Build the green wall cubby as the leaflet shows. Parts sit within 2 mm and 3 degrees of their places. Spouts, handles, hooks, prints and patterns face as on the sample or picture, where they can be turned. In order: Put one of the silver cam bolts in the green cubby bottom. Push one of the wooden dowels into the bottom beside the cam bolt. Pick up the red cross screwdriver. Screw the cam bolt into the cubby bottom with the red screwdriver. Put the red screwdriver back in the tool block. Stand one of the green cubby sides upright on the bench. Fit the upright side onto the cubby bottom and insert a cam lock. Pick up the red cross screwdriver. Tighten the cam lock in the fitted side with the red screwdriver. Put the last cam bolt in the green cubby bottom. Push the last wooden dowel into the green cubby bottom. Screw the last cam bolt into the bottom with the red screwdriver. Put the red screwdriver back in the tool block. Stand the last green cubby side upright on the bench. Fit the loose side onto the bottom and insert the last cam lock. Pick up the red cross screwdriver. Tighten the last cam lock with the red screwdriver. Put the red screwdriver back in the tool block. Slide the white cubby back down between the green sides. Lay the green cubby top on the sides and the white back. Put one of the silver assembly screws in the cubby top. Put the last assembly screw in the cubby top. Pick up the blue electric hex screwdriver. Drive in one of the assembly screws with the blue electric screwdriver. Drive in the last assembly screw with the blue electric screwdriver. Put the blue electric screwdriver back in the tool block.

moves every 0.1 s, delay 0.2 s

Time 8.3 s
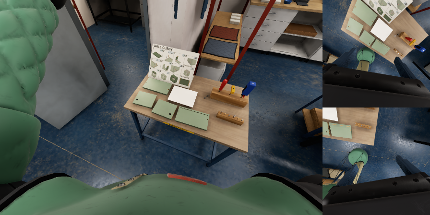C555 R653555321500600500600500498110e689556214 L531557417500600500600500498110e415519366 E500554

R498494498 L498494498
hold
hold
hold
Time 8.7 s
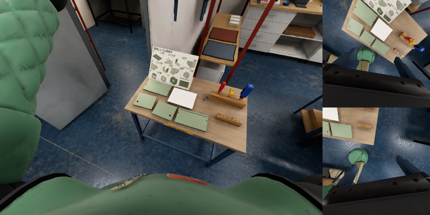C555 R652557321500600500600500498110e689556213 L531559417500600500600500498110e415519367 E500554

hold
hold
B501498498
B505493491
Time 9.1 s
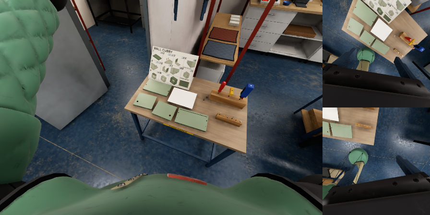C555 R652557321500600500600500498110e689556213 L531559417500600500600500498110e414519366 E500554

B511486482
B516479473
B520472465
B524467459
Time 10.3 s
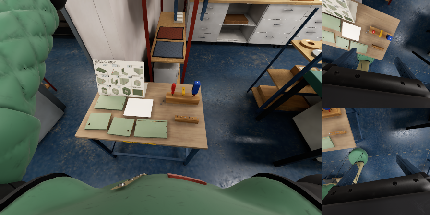C555 R652557320500600500600500498110e688556212 L531559416500600500600500498110e413519366 E500554

B513482477
B508490487
hold
hold
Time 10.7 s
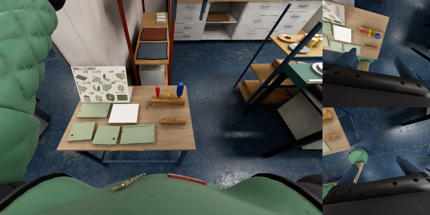C555 R651557320500600500600500498110e686556212 L529559416499600500600501498110e411519365 E500554

hold
hold
hold
hold
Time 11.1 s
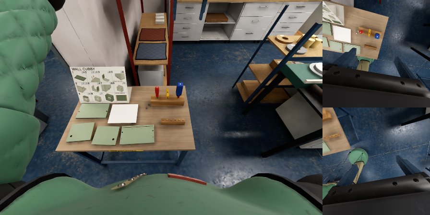C555 R652556321500600500600500498110e690556214 L530558417500600500600500498110e414519367 E500554

hold
hold
hold
R496497498 L496498497
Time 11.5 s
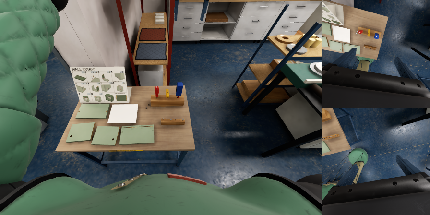C555 R653557321500600500600500498110e688556213 L531559417500600500600500498110e414519366 E500554

R498498498
hold
R500500499
R500501500
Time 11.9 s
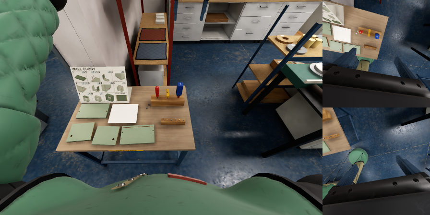C555 R653556321500600500600500498110e689556213 L531559417500600500600500498110e415519367 E500554

hold
R497500499500501500500
R496501499500501501500
R497501499e500502507
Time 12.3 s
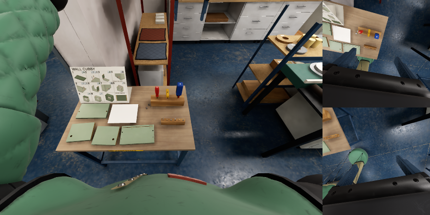C555 R653558321500600500600500498110e688556213 L531559417500600500600500498110e414519366 E500554

R498502500e501503505
R498503500e501502504
R498504500500501501500e501503504
R498503501e501502505
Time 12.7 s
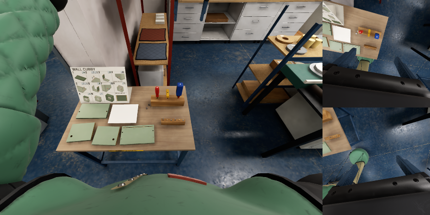C555 R652559322499600500600501497110e689558213 L531559417500600500600500498110e415519367 E500554

R497504501500501501500e501501504
R497505500500501501500e500501506
R496505500500501501500e500502506
R496506501500501501500e501503505
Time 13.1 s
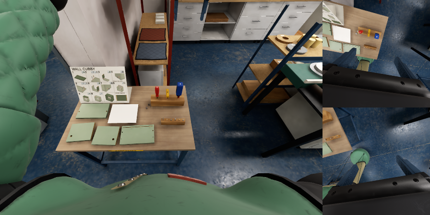C555 R652562323497600500600503496110e688560214 L531559417500600500600500498110e414519366 E500554

R496506502501501501500e500503507
R496507502500501501500e501504505
R496506502500501501500e501502505
R495509502500501501500e501504505
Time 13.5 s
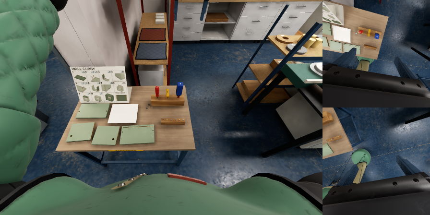C555 R651565324495600500600505494110e688563214 L531559417500600500600500498110e415519366 E500554

R495507503500501502500e501504506
R494507503500501502500e500504508
R494509503500501501500e500505508
R493509503501501501500e500504507
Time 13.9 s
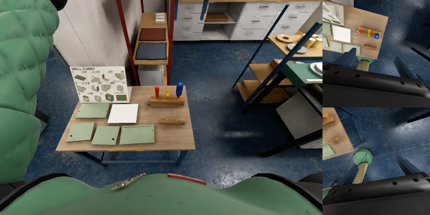C555 R649570326493600500599507493110e688566216 L531559417500600500600500498110e414519366 E500554

R493510503501502502500e500504506
R493510504e500504508
R492510504500501502500e500504509
R491510504e500504510
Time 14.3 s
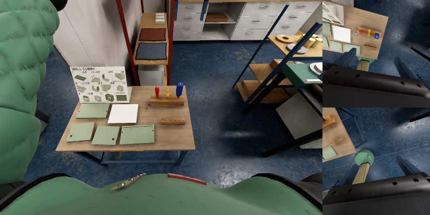C555 R647574328491600501599509490110e688568216 L531559417500600500600500498110e414519366 E500554

R491510505500501502500e500505510
R490510505500501502500e500504511
R490511505500501502500e500504510
R489511505e500505511
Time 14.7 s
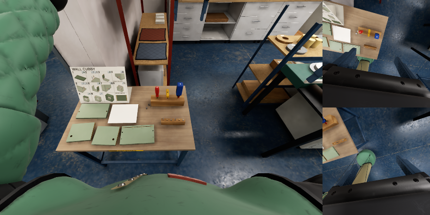C555 R644579330488599500599512489110e688573219 L531559417500600500600500498110e414519366 E500554

R488510506501500502500e500504511
R488510506501500502500e500503510
R487511506500501502500e500503511
R486511507500501502500e500503513
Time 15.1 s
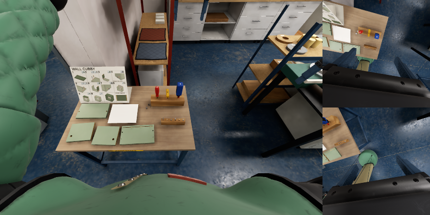C555 R639585334485599501598515489110e687577223 L531559417500600500600500498110e414519366 E500554

R486511507500500502500e500503513
R485510507500500502500e500502513
R484510507500500502500e500502514
R484511507500500502500e500502514
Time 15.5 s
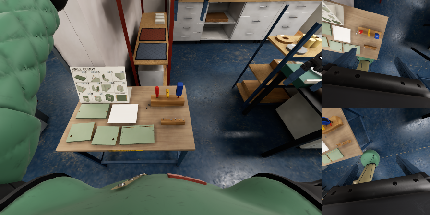C555 R634591338483598501598517488110e686581227 L531559417500600500600500498110e415519366 E500554

R484510507500500502500e500501514
R482510507e500501515
R482509507501500502500e499502515
R482509507e500499514
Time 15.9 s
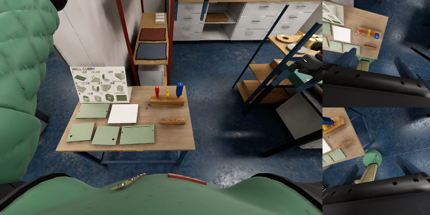C555 R627596342480598500597520488110e686585232 L531559417500600500600500498110e415519366 E500554

R482509507500499501500e500499517
R481509507500499501500e499500518
R480508507e499501517
R480507506500499501500e498501519
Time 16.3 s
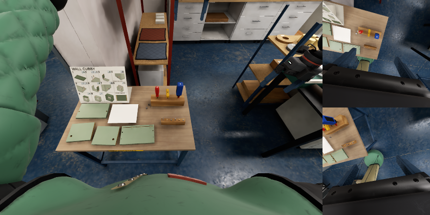C555 R619601346478598500597522489110e685586238 L531559417500600500600500498110e415519366 E500554

R480508506500499501500e498502519
R480507507500499501500e498503519
R480507506500499501500e496505520
R480506506e496506520
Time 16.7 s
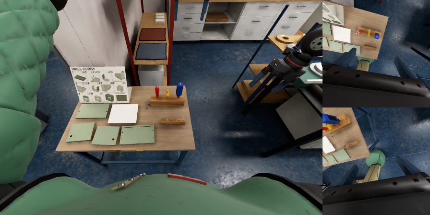C555 R612605349477597500597523490110e685586243 L531559417500600500600500498110e415519366 E500554

R480506505501499501500e495507520
R480506505e494507521
R480506505500499500500e495505521
R480505505500499500500e494505522
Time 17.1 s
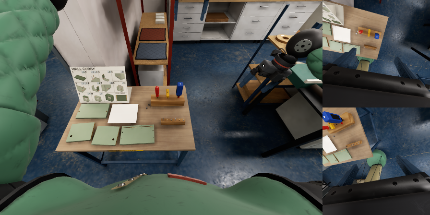C555 R603609352476597500597524491110e684586251 L531559417500600500600500498110e415519366 E500554

R481504504500498500500e494506521
R481505504e494505521
R481505504501499500500e495503519
R482504503501499499500e495502519
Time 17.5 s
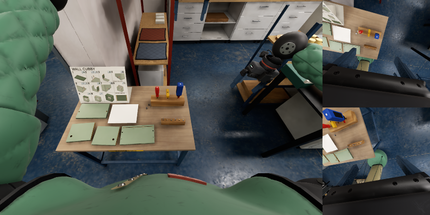C555 R596611355477597498597523493110e683586256 L531559416500600500600500498110e415519366 E500554

R482503502500499499500e495501520
R482503503500499499500e495501520
R484504503500499499500e495500519
R485504502500499499500e495498518
